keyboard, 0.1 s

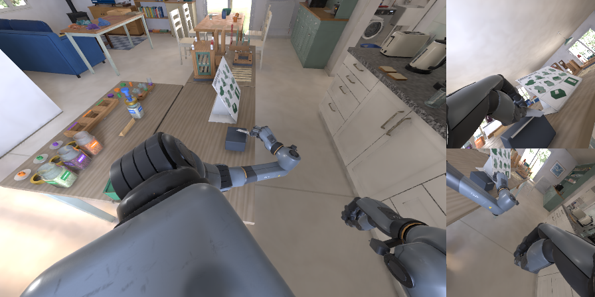R 377 481 119, 0 100 0, 19 0 98, 0, tips 16 41 123, 24 52 125, 6 50 124, -13 51 121. L 172 555 560, -48 58 66, 36 81 -46, 0, tips 16 -42 122, 24 -52 124, 6 -56 124, -13 -53 120. Base. Head 56 51. Camera 1487, 0 77 64, 100 0 0

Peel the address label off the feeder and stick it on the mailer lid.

L> d3 r10 s1
